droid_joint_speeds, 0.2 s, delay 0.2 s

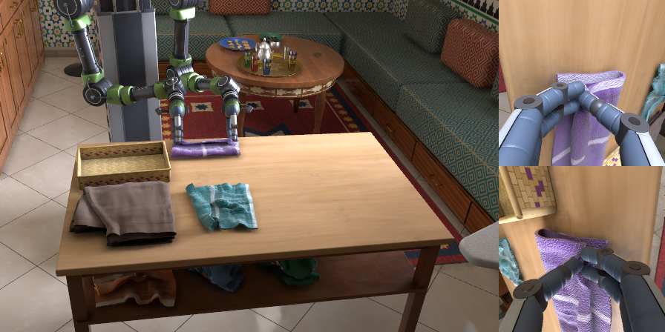R joints -57 2 103 -73 -75 -111, 485 47 30, 60 -14 -79, -77 18 -62, 0, tips 0 -7 146, 12 7 147, -12 7 146. L joints 20 -15 120 53 -42 129, 534 257 32, 60 -14 -79, 77 -17 62, 0, tips 0 3 145, 12 -5 146, -12 -9 146. Torso joints 512. Base. Camera 2268 -431 1036, -78 34 -52, 37 93 5

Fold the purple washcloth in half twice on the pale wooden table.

[0.00, 0.00, 0.00, 0.00, 0.00, 0.00, 0.80, 0.000, -0.028, -0.001, 0.000, 0.020, -0.003, 0.000, 0.021, 0.000, 0.00, 0.00, 0.00, 0.00, 0.00, 0.00, 0.81, 0.000, 0.019, 0.001, 0.000, -0.017, 0.000, 0.000, -0.015, 0.000, 0.000, 0.000, 0.000, 0.00]
